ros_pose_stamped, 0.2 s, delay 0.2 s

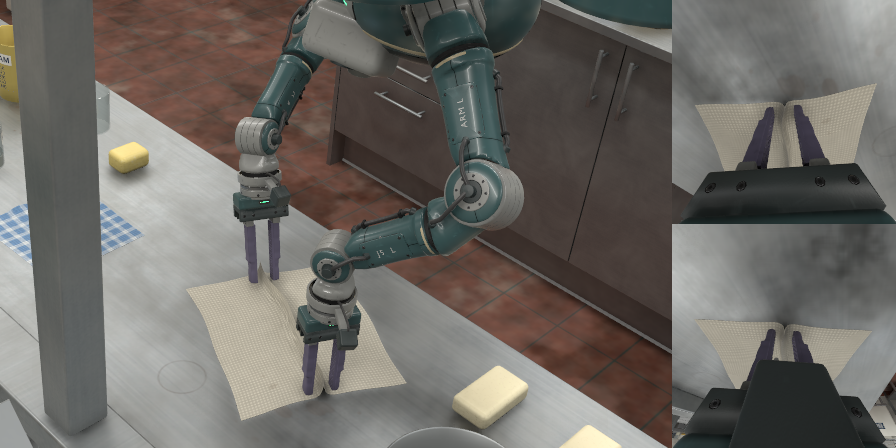R 229 82 15, -11 29 -95, -94 -35 0, 25. L 134 331 13, 0 0 -100, 94 35 0, 28. Camera 226 1473 1077, -6 -82 -56, -100 1 9
right_pose: {position: {x: 0.2286, y: 0.0823, z: 0.0153}, orientation: {x: -0.812, y: 0.563, z: 0.129, w: 0.090}}
right_gripper: {position: 0.0247}
left_pose: {position: {x: 0.1344, y: 0.3312, z: 0.0134}, orientation: {x: 0.571, y: 0.821, z: 0.000, w: 0.001}}
left_gripper: {position: 0.0284}

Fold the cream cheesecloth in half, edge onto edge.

right_pose: {position: {x: 0.2290, y: 0.0787, z: 0.0133}, orientation: {x: -0.812, y: 0.563, z: 0.128, w: 0.089}}
right_gripper: {position: 0.0081}
left_pose: {position: {x: 0.1349, y: 0.3284, z: 0.0124}, orientation: {x: 0.571, y: 0.821, z: 0.000, w: 0.001}}
left_gripper: {position: 0.0106}
